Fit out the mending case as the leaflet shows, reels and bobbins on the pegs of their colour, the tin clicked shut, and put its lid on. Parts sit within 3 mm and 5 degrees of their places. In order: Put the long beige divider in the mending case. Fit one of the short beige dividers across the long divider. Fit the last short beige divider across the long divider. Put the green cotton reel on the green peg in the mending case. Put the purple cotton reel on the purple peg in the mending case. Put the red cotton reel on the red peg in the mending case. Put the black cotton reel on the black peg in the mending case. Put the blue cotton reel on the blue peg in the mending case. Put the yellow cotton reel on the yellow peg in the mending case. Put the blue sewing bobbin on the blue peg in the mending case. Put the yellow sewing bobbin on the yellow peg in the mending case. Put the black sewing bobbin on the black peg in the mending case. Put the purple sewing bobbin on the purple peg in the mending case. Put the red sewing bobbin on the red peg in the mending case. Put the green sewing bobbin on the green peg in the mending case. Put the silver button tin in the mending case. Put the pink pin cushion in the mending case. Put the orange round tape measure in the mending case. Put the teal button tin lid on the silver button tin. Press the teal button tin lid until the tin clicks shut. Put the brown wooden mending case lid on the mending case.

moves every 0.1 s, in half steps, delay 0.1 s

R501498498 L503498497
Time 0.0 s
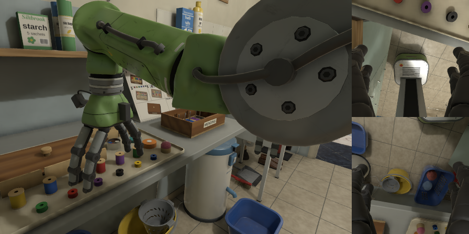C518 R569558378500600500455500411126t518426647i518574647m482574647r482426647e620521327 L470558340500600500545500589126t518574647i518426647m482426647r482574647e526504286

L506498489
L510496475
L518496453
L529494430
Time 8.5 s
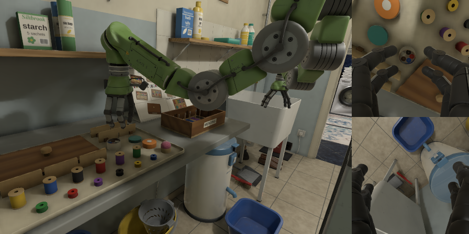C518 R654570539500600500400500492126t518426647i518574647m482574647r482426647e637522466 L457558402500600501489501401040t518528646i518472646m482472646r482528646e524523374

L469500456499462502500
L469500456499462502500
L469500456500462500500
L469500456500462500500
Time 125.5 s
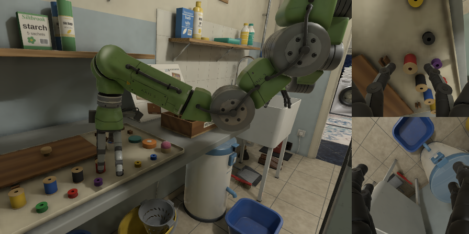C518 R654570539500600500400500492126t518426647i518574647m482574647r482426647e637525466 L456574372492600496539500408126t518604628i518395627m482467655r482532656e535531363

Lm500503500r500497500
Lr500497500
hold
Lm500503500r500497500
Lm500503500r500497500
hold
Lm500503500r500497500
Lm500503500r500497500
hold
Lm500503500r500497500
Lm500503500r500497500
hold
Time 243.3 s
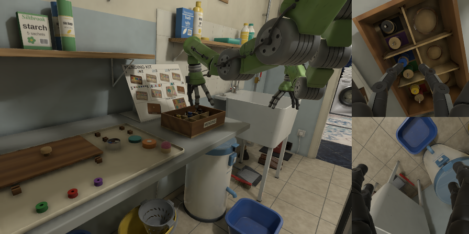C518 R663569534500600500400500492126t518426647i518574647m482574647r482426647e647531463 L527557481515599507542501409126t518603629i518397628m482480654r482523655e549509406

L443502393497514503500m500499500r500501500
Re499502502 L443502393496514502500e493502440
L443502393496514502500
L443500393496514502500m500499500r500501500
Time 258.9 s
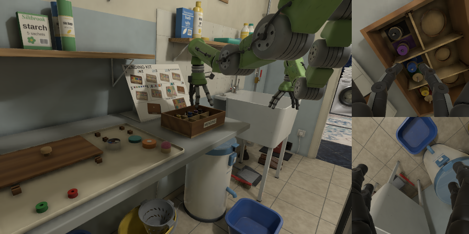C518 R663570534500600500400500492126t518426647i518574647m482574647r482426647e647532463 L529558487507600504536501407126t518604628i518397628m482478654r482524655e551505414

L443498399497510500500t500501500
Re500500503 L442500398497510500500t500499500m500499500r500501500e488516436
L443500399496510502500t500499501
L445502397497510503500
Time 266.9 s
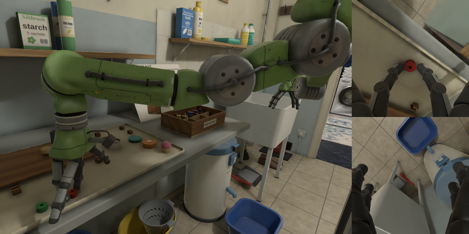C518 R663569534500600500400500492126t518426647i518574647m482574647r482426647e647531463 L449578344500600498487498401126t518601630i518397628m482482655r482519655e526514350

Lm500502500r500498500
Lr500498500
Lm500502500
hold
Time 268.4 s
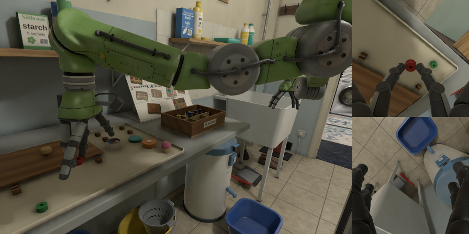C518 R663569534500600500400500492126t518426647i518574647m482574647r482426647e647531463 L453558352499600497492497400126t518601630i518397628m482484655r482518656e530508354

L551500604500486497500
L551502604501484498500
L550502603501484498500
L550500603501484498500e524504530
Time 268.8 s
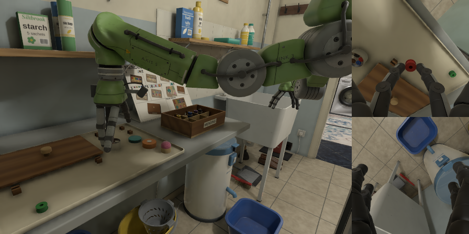C518 R663569534500600500400500492126t518426647i518574647m482574647r482426647e647531463 L463557373500600497502497400126t518601630i518397628m482484655r482518656e537511360

L550500603501486498500e519500531
L551500602501486498500
L550500603503486500500
L550498603503484500500
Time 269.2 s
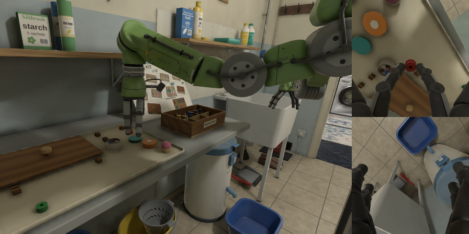C518 R663570534500600500400500492126t518426647i518574647m482574647r482426647e647531463 L473557395500600497513497401126t518601630i518397628m482484655r482518656e542512367

L549500600501484498500
L549500600501486498500
L548500602503486500500
L548498602503486500500
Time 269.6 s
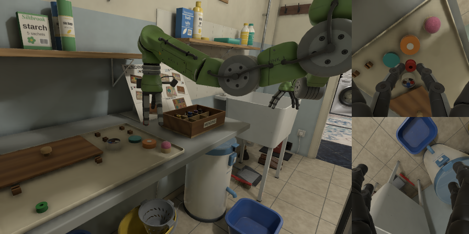C518 R663570534500600500400500492126t518426647i518574647m482574647r482426647e647531463 L483557417501600497524497403126t518601630i518397628m482484655r482518656e543513375

L549498600503486500500
L549498600503484500500
L549500600503484500500
L548498602503486500500
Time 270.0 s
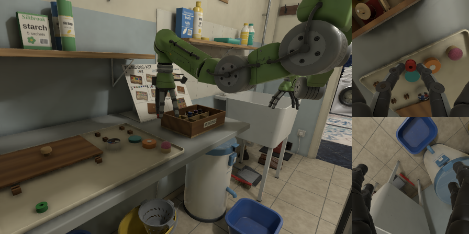C518 R663570534500600500400500492126t518426647i518574647m482574647r482426647e647531463 L493557438501600497535497406126t518601630i518397628m482484655r482518656e543513385

L546498598503486500500
L544500591503486500500
L533510566503490500500
L519520537
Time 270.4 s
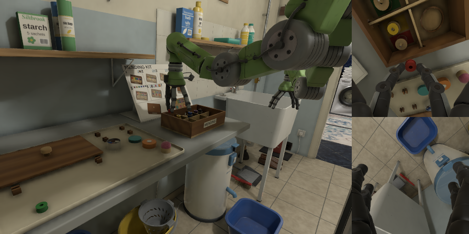C518 R663570534500600500400500492126t518426647i518574647m482574647r482426647e647531463 L502557459501600497544497410126t518601630i518397628m482484655r482518656e543511398

L507516514503498500500
hold
hold
hold
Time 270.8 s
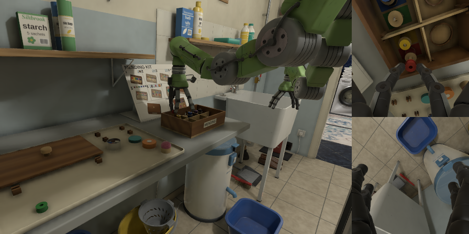C518 R663570534500600500400500492126t518426647i518574647m482574647r482426647e647531463 L505560465501600498547497412126t518601630i518397628m482484655r482518656e543511401

hold
hold
L499500494
hold
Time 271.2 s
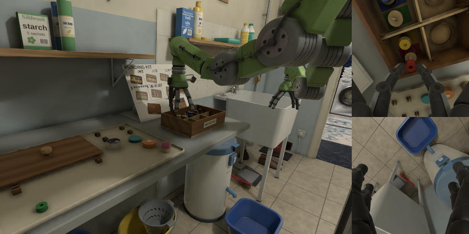C518 R663570534500600500400500492126t518426647i518574647m482574647r482426647e647531463 L505560465501600498547498412126t518601630i518397628m482484655r482518656e543512401

L499498494
hold
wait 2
L498510496
L498518496
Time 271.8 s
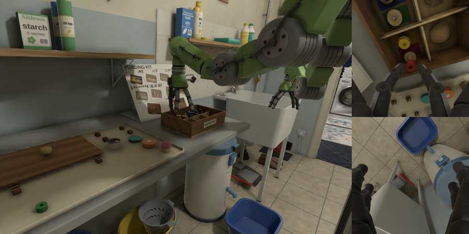C518 R663570534500600500400500492126t518426647i518574647m482574647r482426647e647531463 L505560465501600498547498412126t518601630i518397628m482484655r482518656e543512400

L498514496
L500504497
L500504497
L501510496
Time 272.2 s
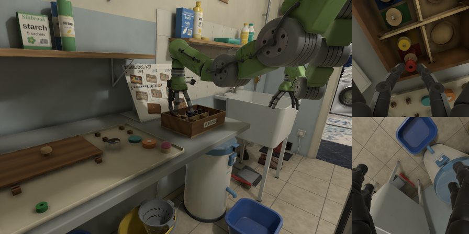C518 R663570534500600500400500492126t518426647i518574647m482574647r482426647e647531463 L504563464501600498547498412126t518601630i518397628m482484655r482518656e543513400

L500512497
L500514497
L500514497
L501514496
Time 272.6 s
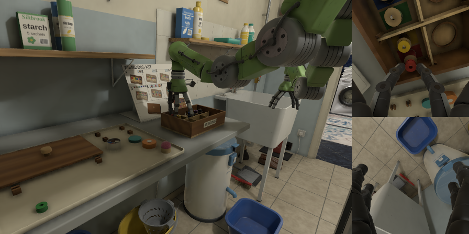C518 R663570534500600500400500492126t518426647i518574647m482574647r482426647e647531463 L504566464501600498546498411126t518601630i518397628m482484655r482518656e543514400

L500508497
hold
hold
hold
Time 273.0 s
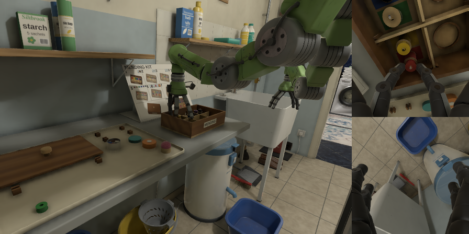C518 R663570534500600500400500492126t518426647i518574647m482574647r482426647e647531463 L504568464501600498546498411126t518601630i518397628m482484655r482518656e543514400

Lm500498500r500502500
Lm500499500r500501500
hold
Lm500499500r500501500
hold
hold
Lm500499500r500501500
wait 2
L500478497m500499500r500501500
Re499502502 L498458493e497478503
L489438478500504500500
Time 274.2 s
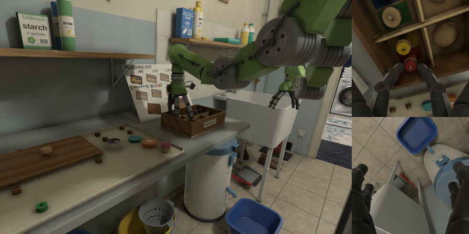C518 R663570534500600500400500492126t518426647i518574647m482574647r482426647e647531463 L504567464502600498547498412126t518601630i518397628m482481655r482521656e543514400

L480436455500506500500m500499500r500501500
L466456428500510500500
L454484405500512497500
L448500393498514496500m500499500r500501500
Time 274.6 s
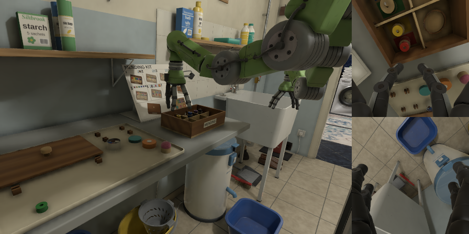C518 R663570534500600500400500492126t518426647i518574647m482574647r482426647e647532463 L500555457501600499543499410126t518601630i518397628m482480655r482521656e543511395

L446502393500514497500
L447504394500514497500
L447504394498514499500m500499500r500501500
L448502393498514499500
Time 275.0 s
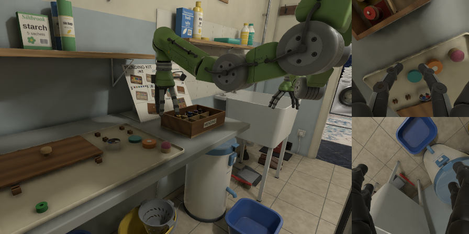C518 R663569534500600500400500492126t518426647i518574647m482574647r482426647e647532463 L490555435503600500534499406126t518601630i518397628m482480655r482522656e542512383

L448502393498514499500
L447502394498514499500m500499500r500501500
L447504394498514499500
L448504393500514497500e484486466
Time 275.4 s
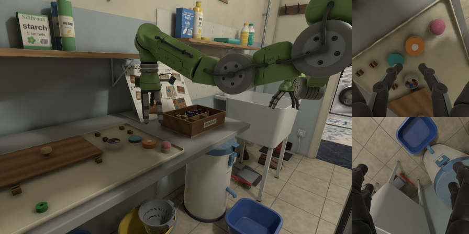C518 R663570534500600500400500492126t518426647i518574647m482574647r482426647e647532463 L480556414504600500524499403126t518601630i518397628m482479655r482523656e540512374

L447502394500514497500m500499500r500501500e480484468
L447502394498514499500e476486470
Re500502500 L449502396498514499500e473486470
L449500396500514500500m500499500r500501500
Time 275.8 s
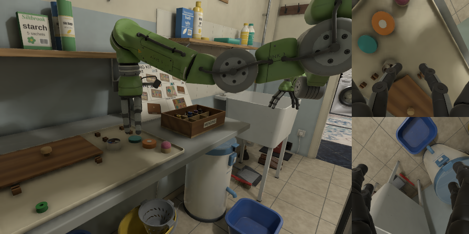C518 R663569534500600500400500492126t518426647i518574647m482574647r482426647e647531463 L469556392506600499514499401126t518601630i518397628m482478655r482524656e536510367

L449502396501514498500
L449500396500514500500
L449502396498514499500m500499500r500501500
L449500396498514499500
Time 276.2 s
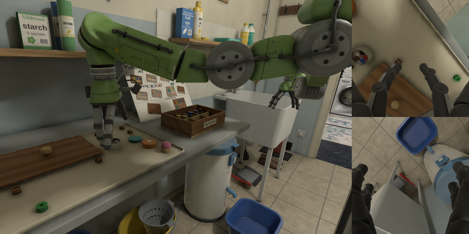C518 R663569534500600500400500492126t518426647i518574647m482574647r482426647e647531463 L458557371507600500504500400126t518601630i518397628m482477655r482525656e529507360

L449502396500514500500
L449504398500514500500m500499500r500501500
L451510400500512500500
L453526407500510500500
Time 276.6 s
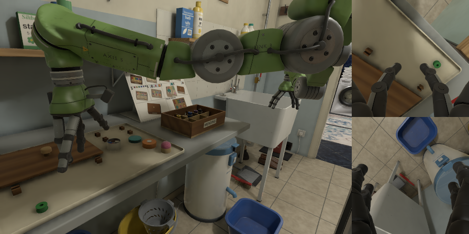C518 R663569534500600500400500492126t518426647i518574647m482574647r482426647e647531463 L448558350509600499494500400126t518601630i518397628m482476655r482526656e519502352

L461544419499508502500m500499500r500501500
L472548443
L484542466
L493524486m500499500r500501500
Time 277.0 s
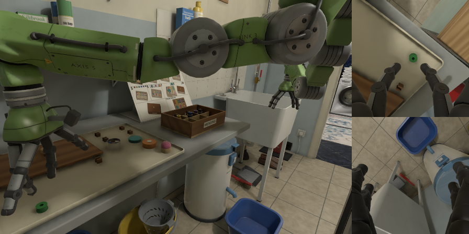C518 R663569534500600500400500492126t518426647i518574647m482574647r482426647e647531463 L440565333510600499488500401126t518601630i518397628m482475655r482527656e510500345

L500508497
L502498501
Lm500499500r500501500
hold
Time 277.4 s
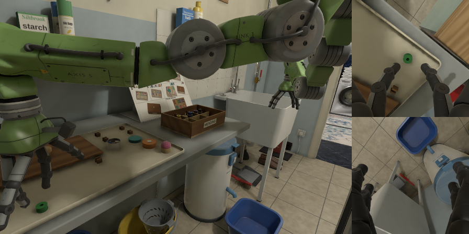C518 R663569534500600500400500492126t518426647i518574647m482574647r482426647e647531463 L439568331509600499488500401126t518601630i518397628m482475655r482527656e509501344

hold
L502500501m500499500r500501500
hold
hold
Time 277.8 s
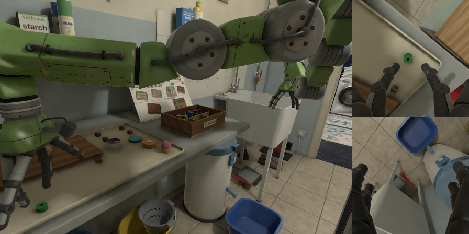C518 R663569534500600500400500492126t518426647i518574647m482574647r482426647e647531463 L439569331509600499488500401126t518601630i518397628m482474655r482528656e509501344

Lm500499500r500501500
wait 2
Re502510504 L503518503m500499500r500501500e499514502
L502536504501502498500e496518502
L503542505
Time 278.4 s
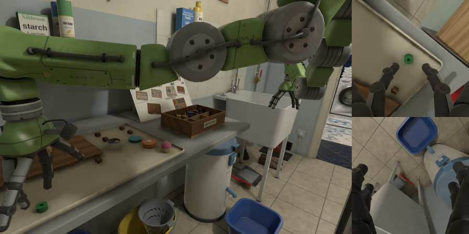C518 R663570534500600500400500492126t518426647i518574647m482574647r482426647e647532463 L439571332509600499488500401126t518601630i518397628m482472655r482530656e510502344

L499532502m500499500r500501500
L503522500
hold
Lm500499500r500501500
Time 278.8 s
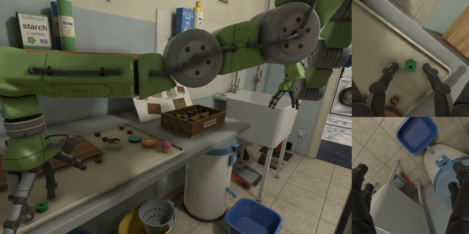C518 R663569534500600500400500492126t518426647i518574647m482574647r482426647e647533464 L439577332510600499487500401126t518601630i518397628m482472655r482530656e508504344

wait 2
Lm500499500r500501500
hold
Lm500503500r500497500
Lm500503500r500497500
hold
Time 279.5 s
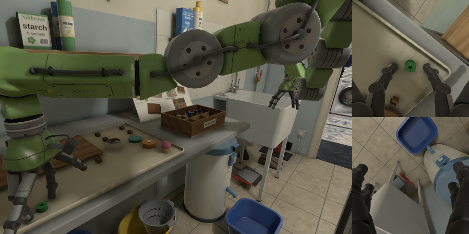C518 R663569534500600500400500492126t518426647i518574647m482574647r482426647e647533464 L439577332509600499487500401126t518601630i518397628m482471655r482531656e509504344

Lm500503500r500497500
Lr500497500
Lm500503500
Lm500503500r500497500
Lr500497500
Lm500503500
Lr500497500
Lm500503500r500497500
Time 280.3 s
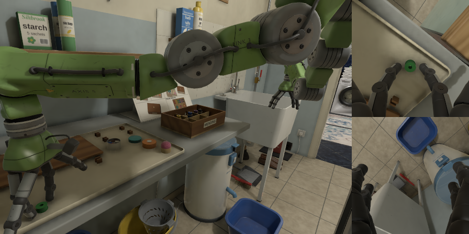C518 R663569534500600500400500492126t518426647i518574647m482574647r482426647e647533464 L439577332509600499487500401126t518601630i518397628m482478655r482524656e509504344

Lm500503500
Lr500497500
Lm500503499
Lr500497500
Lm500503499r500497500
Lm500503499
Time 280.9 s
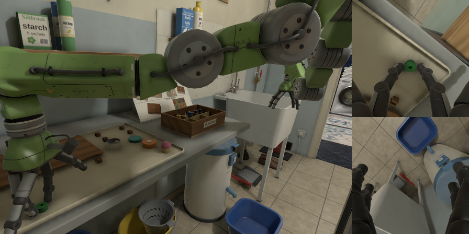C518 R663569534500600500400500492126t518426647i518574647m482574647r482426647e647533464 L439577332509600499487500401126t518601630i518397628m482483655r482520656e509504344

Lr500497499
Lm500503499
hold
hold
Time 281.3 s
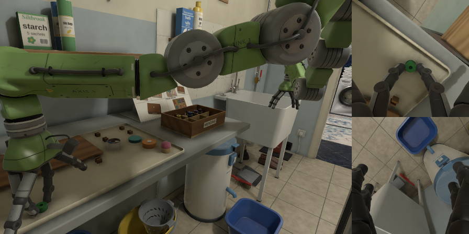C518 R663569534500600500400500492126t518426647i518574647m482574647r482426647e647533464 L439577332509600499487500401126t518601630i518397628m482484654r482518655e509504344

hold
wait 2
L501480498
L502456501
L505424504m500501500r500498500
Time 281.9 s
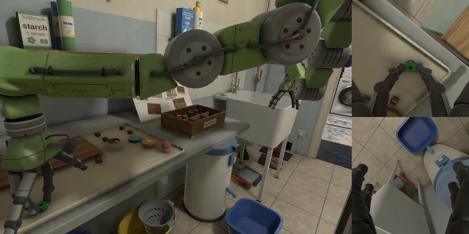C518 R663569534500600500400500492126t518426647i518574647m482574647r482426647e647533464 L439576332509600499487500401126t518601630i518397628m482484654r482518655e509504344

L510408513500498500500
L525418542500494500500
L541442570501492498500
L553470590500490497500
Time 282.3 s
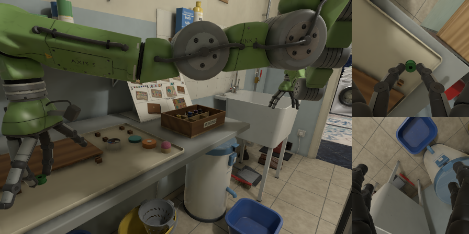C518 R663569534500600500400500492126t518426647i518574647m482574647r482426647e647533464 L441560336508600499489500401126t518601630i518397628m482484654r482518656e512501346

L556488598500488497500
L559500601500488497500
L559502601501488498500
L559502601501488498500
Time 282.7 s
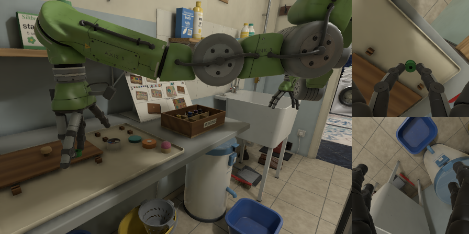C518 R663569534500600500400500492126t518426647i518574647m482574647r482426647e647533464 L451556356508600499497499400126t518601630i518397628m482484654r482518656e523505355

L558500600503488497500
L558500600503488497500e536506532
L558502602501488498500
L558502602501488498500
